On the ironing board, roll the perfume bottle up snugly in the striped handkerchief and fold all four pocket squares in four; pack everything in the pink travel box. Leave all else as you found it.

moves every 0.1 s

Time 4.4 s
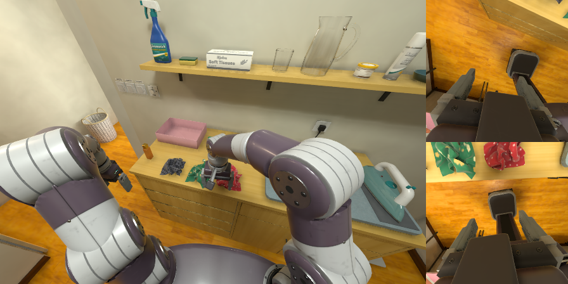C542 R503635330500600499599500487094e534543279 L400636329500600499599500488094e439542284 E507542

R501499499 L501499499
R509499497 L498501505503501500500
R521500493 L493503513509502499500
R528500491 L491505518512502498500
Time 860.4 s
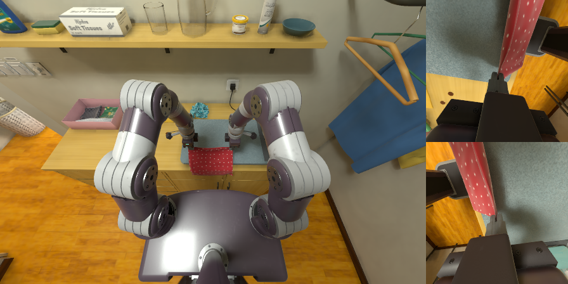C558 R524674350500600499501501600003e534557312 L469674350500600499499499400002e461557312 E500557

R500509525 L500509525
R501508524502500500500 L500507524502500500500
R501507523 L500507523
R500506522502500500500 L500506522502500500500
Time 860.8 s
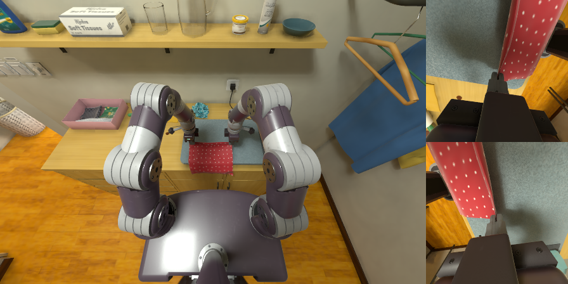C558 R525677361500600500501500600003e534564319 L469677361500600501499501400002e462563319 E500557

R500506522503500500500 L500506522503500500500
R501506522 L500505522503500500500
R501505522502500500500 L500504522503500500500
R500504522503500500500 L499504522
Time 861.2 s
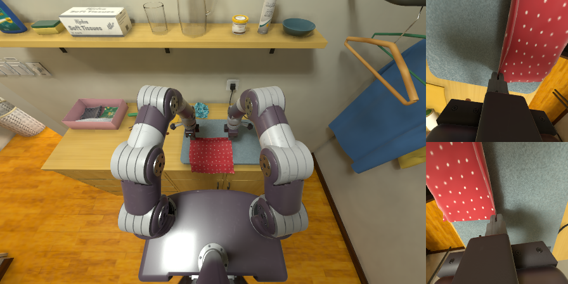C558 R525680371500600503501497600003e534569324 L469680371500600504499504400002e462568324 E500557

R500504521503500500500 L499504522502500500500
R501503522503500500500 L500503522503500500500
R501502522503500500500 L500502521503500500500
R501502521503500500500 L500502521503500500500
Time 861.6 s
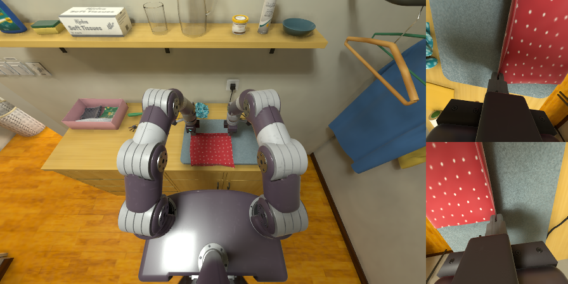C558 R525682380500600507501493600003e534574327 L469682381501600507499507400002e461574328 E500557

R500501521503500500500 L500502520503500501500
R500501521503500500500 L500502521503500501500
R501501520503500499500 L500501521503500500500
R501501520503500499500 L499500521503500500500
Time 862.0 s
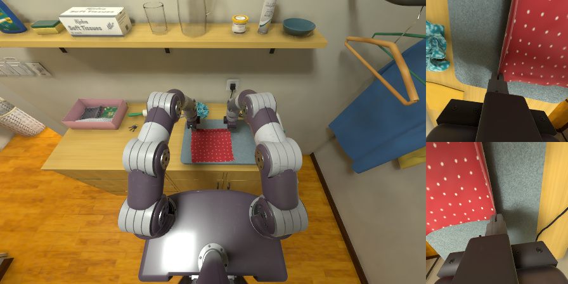C558 R525683389500600510501490600003e534580331 L469683390500600510499510400002e461579331 E500557

R501500519503500500500 L499500519503500500500
R501500511 L500499511
L500499503
hold
